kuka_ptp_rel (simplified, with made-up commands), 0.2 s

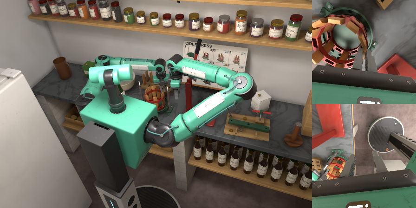R joints 132 43 -102 128 -55 86 -27, 380 -145 360, -1 0 -100, -95 -31 1, 42. L joints 90 29 -94 97 89 -87 104, 589 90 151, 1 2 -100, 58 -81 -1, 8. Torso joints 705. Base. Camera -611 -712 1341, 60 44 -67, 50 -86 -11

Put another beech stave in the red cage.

R: PTP_REL {A1 0.04, A2 0.05, A3 0.02, A4 0.07, A5 0.02, A6 0.00, A7 0.03}
L: PTP_REL {A1 0.07, A2 -0.04, A3 -0.03, A4 0.08, A5 -0.04, A6 -0.09, A7 0.13}
L: GRIP(20.1)
